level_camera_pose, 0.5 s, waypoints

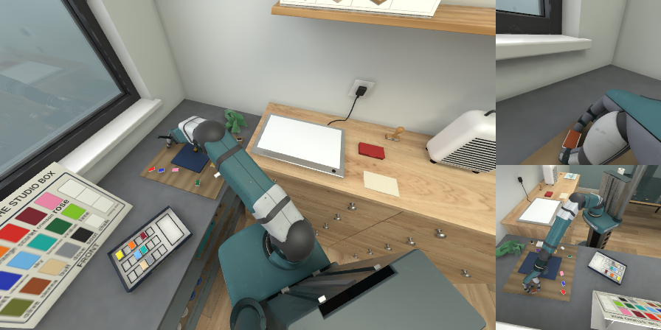R -448 687 647, -57 82 -6, -10 0 99, 17, tips 16 24 125, 15 68 126, 7 43 75. Base. Camera 710, 0 81 59, 100 0 0
R388672412443582494490500599017t500500500i500500500m500500500 B500500500

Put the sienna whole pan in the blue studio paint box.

R388669412443582494490500599000t499506499i500495499m500500495
